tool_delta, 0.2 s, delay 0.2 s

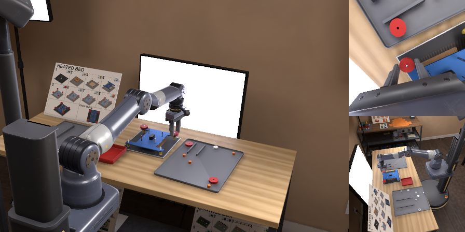R 33 927 1833, 0 100 0, -56 0 -83, 43. Base. Camera 976, 1 42 91, 100 -3 0

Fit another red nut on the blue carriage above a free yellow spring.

R500500497500500499507
